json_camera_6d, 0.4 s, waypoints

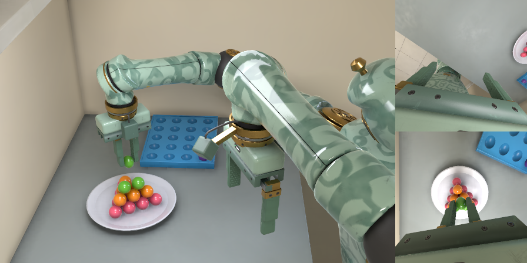R -160 61 1208, 2 84 54, 87 -28 40, 24. L 81 108 821, 2 85 53, -36 -49 79, 110. Base. Camera 813, -1 -85 -53
{"right": {"position": [-0.160, 0.061, 1.208], "rotation": [-0.493, -0.463, 0.737, 0.870, -0.282, 0.405], "gripper": 0.024}, "left": {"position": [0.081, 0.108, 0.821], "rotation": [-0.934, 0.204, -0.295, -0.358, -0.494, 0.792], "gripper": 0.110}, "base": [0.000, 0.000, 0.000]}

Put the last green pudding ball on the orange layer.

{"right": {"position": [-0.166, 0.067, 1.202], "rotation": [-0.447, -0.479, 0.756, 0.895, -0.248, 0.371], "gripper": 0.023}, "left": {"position": [0.082, 0.108, 0.821], "rotation": [-0.934, 0.203, -0.295, -0.358, -0.494, 0.792], "gripper": 0.110}, "base": [0.000, 0.000, 0.000]}
